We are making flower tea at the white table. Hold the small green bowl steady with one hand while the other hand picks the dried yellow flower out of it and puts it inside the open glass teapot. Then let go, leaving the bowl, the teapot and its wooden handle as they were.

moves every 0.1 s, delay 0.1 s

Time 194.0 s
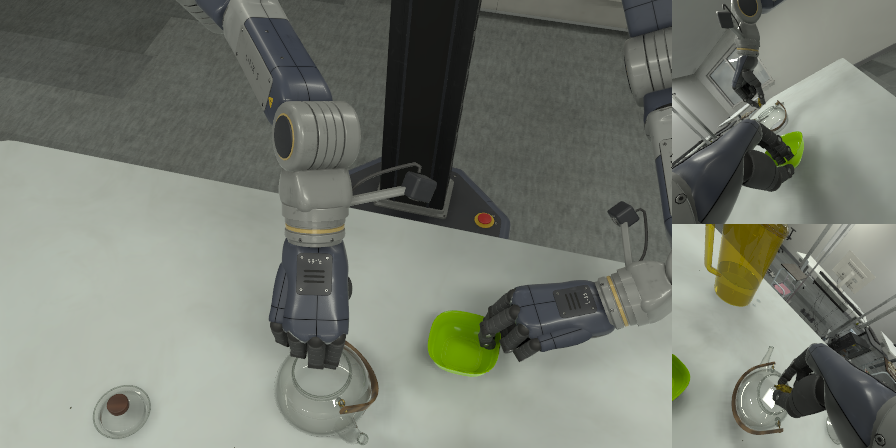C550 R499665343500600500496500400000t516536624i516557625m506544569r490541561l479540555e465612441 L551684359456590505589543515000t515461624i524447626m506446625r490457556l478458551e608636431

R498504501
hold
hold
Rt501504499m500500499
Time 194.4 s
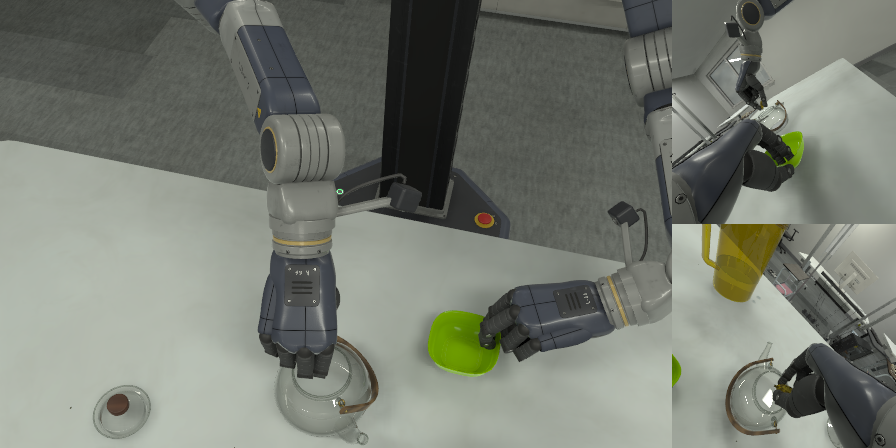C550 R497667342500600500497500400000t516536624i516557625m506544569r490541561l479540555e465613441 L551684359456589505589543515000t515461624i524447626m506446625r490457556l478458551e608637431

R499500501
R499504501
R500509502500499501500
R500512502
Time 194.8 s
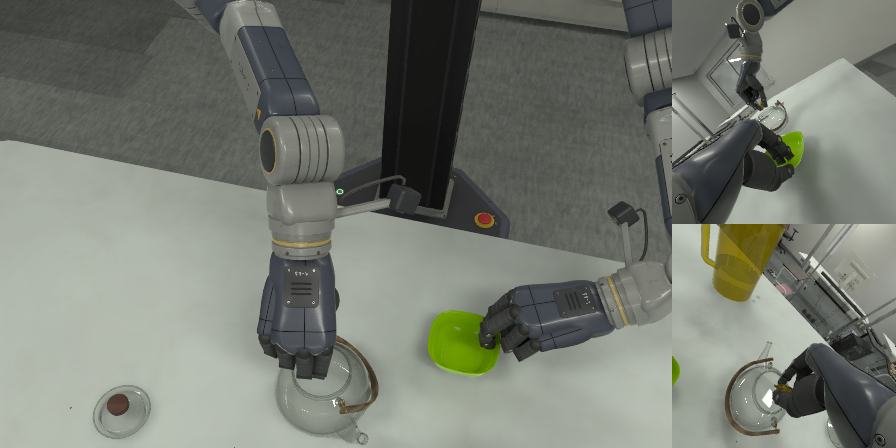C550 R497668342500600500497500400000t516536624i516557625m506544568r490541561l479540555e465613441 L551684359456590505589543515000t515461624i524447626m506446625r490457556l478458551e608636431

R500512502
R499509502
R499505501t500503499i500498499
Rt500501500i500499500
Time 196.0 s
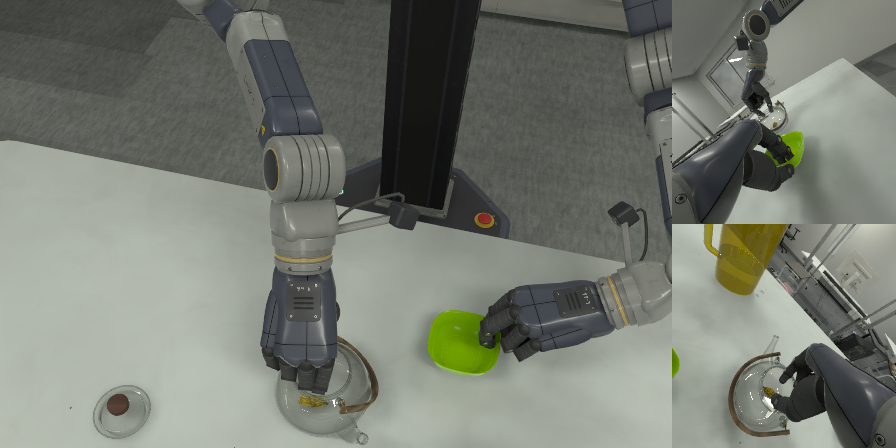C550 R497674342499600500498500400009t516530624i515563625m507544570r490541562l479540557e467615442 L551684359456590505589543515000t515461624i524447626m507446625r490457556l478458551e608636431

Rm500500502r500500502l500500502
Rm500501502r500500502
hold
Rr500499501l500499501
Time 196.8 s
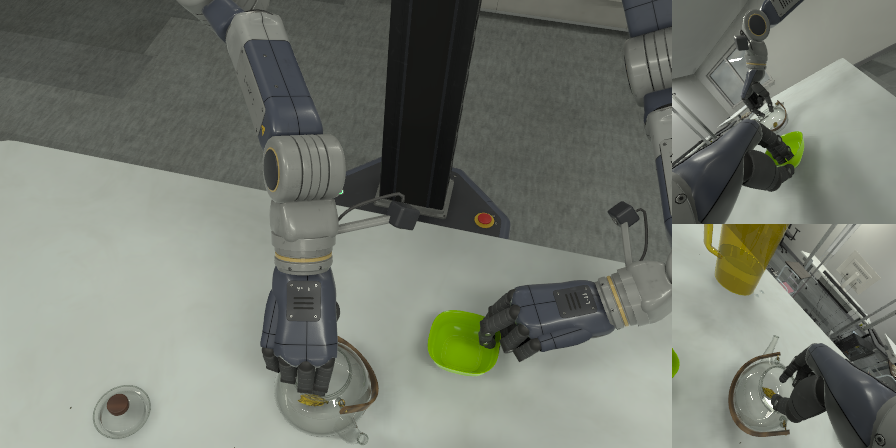C550 R497674342499600500498500400010t515529624i515564625m507544574r490540566l478539560e467615442 L551684359456590505589543515000t515461624i524447626m507446625r490457556l478458551e608636431

R498483504 Lt500502500i500497500m500498500
R498475507e488493500 Lt500503500i500496500m500497500
R497468513e482493503 Lt500504500i500495500m500496500
R494465520e477495507 L500498502t500509500i500490500m500490500r500502504l501502504
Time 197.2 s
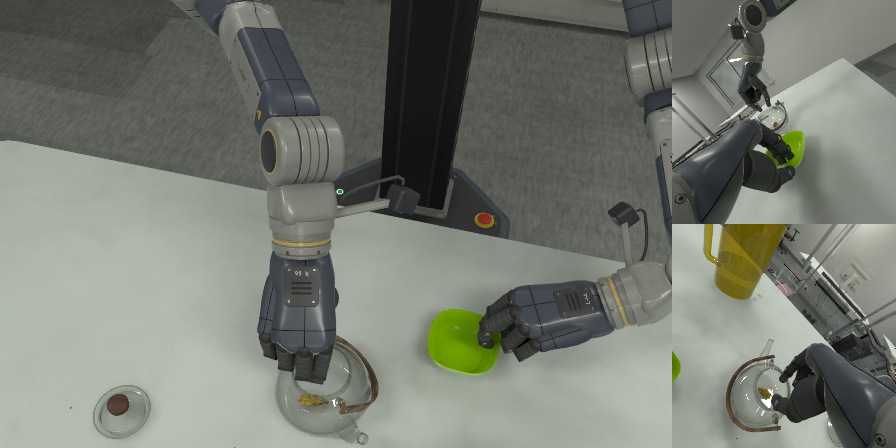C550 R496667344499600500498500400010t515529624i515564625m507544574r490540566l478539560e464613442 L551684359456589505589543515005t515464624i524445625m507444626r490457556l478458551e608637431

R492465526 L501495502t500507500r500501504l500501503
R491468531 L502491502m499494500r500502507l501502506
R490472534 L504484503r500500504
R489476535 L507478504r500500504l500500503e511497502
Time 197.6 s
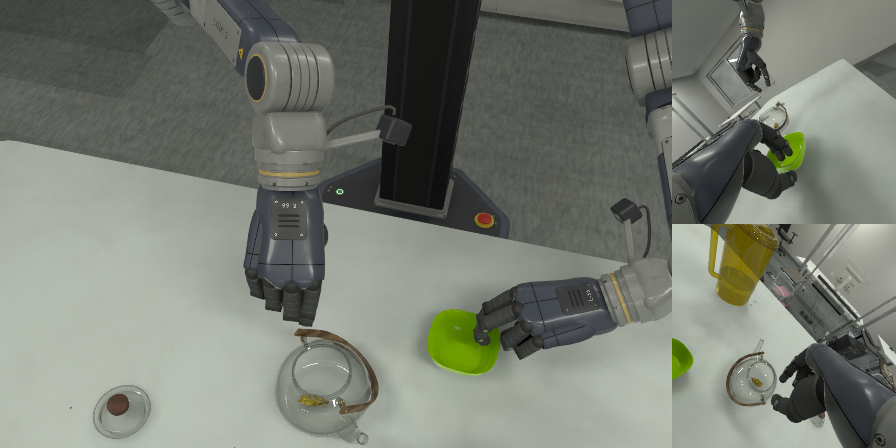C550 R493652354499600499498499400010t515529624i515564625m507544574r490540566l478539560e452613447 L551682359456589505589543515022t515471624i524435625m507435626r490459560l478460554e609637432

R491482532 L513470505r500500502l500500502
R493487526 L518464506r500500502
R495491517 L522463507
R497495510 L523465508r500500501l501500501
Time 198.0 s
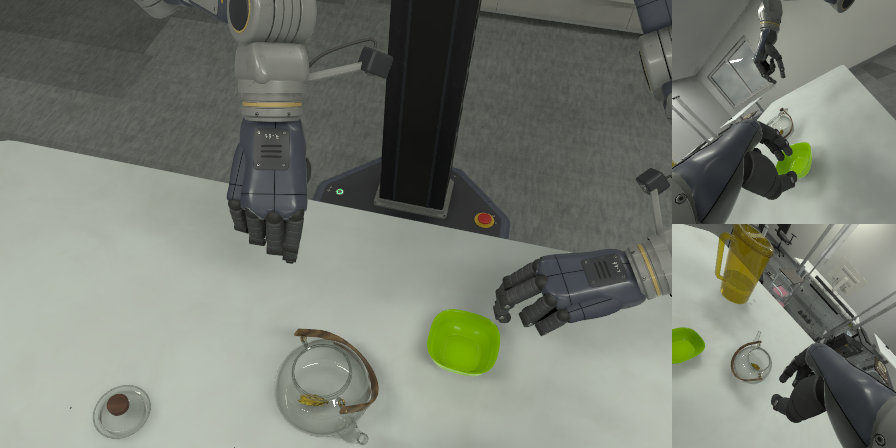C550 R489644367499600499498499400010t515529624i515564625m507544574r490540566l478539560e444615454 L557670361456590505589543515023t515472624i524435625m506434626r490459564l478461558e615636434

R499498506 L520472507r500501501
L516479506
L511485504r500501501
L506490503
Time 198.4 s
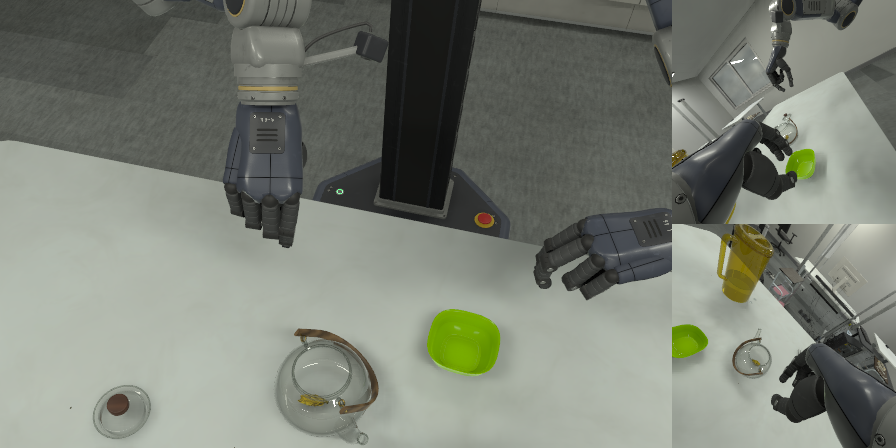C550 R489643370499600500498500400010t515529624i515564625m507544574r490540566l478539560e442615455 L566657364456590505589543515023t515472624i524435625m506434626r490460566l479461559e620635437

hold
hold
L500499501
hold
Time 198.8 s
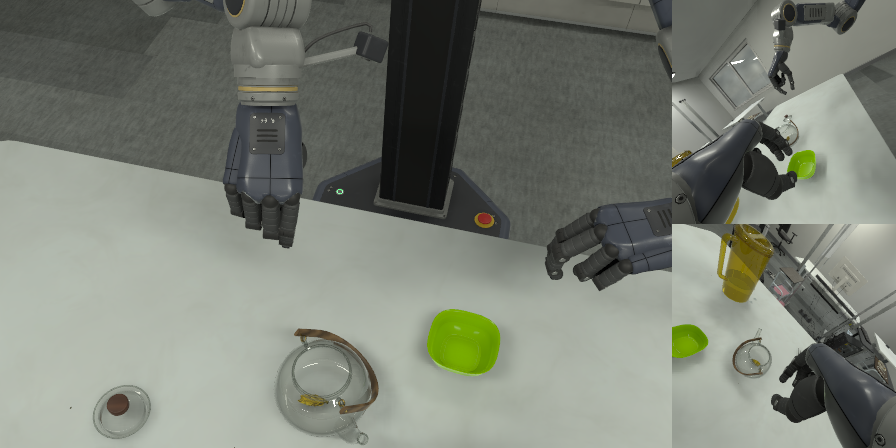C550 R489643369499600500498500400010t515529624i515564625m507544574r490540566l478539560e442615455 L567655364456590505589543515023t515472624i524435625m506434626r490460566l479461559e621635437

hold
hold
hold
hold
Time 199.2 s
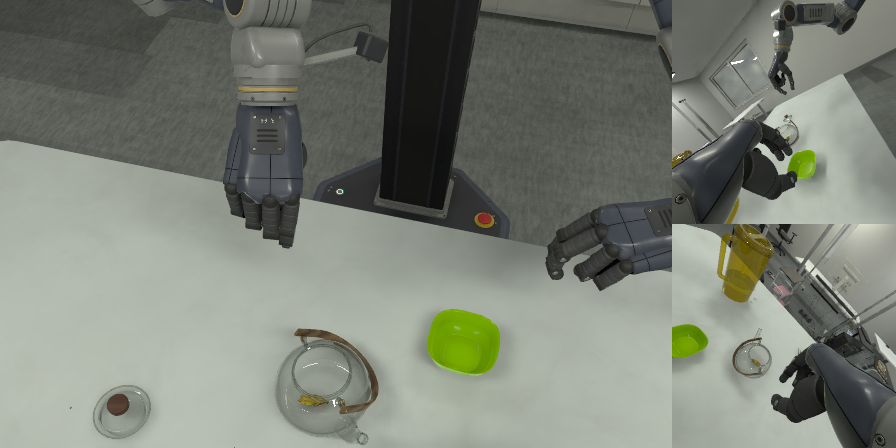C550 R489643369499600500498500400010t515529624i515564625m507544574r490540566l478539560e442615455 L567655364456590505589543515023t515472624i524435625m506434626r490460566l479461559e621635437

hold
hold
hold
hold
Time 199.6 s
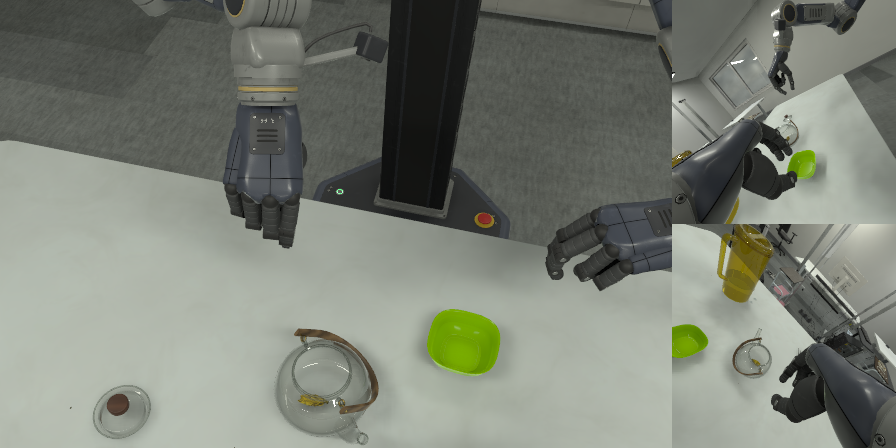C550 R489643369499600500498500400010t515529624i515564625m507544574r490540566l478539560e442615455 L567655364456590505589543515023t515472624i524435625m506434626r490460566l479461559e621635437

hold
hold
hold
hold
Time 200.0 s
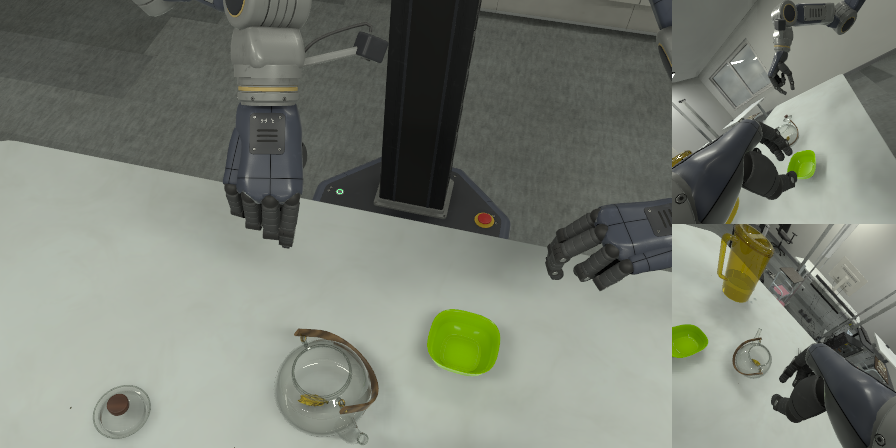C550 R489643369499600500498500400010t515529624i515564625m507544574r490540566l478539560e442615455 L567655364456590505589543515023t515472624i524435625m506434626r490460566l479461559e621635437

hold
hold
hold
hold
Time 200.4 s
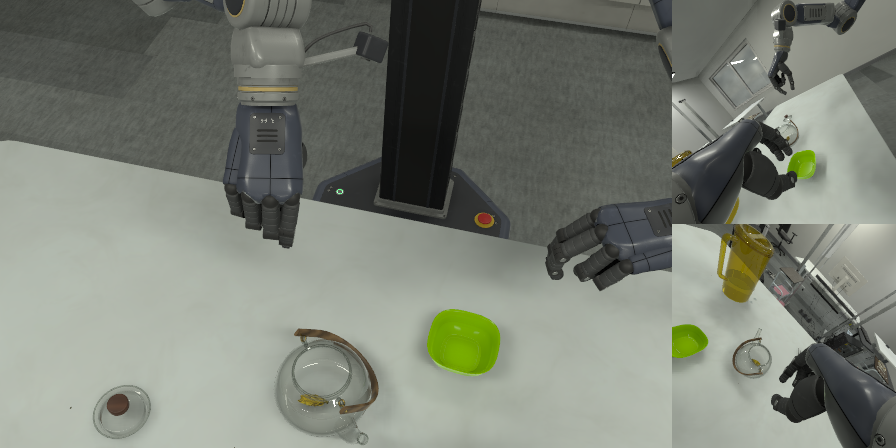C550 R489643369499600500498500400010t515529624i515564625m507544574r490540566l478539560e442615455 L567655364456590505589543515023t515472624i524435625m506434626r490460566l479461559e621635437

done
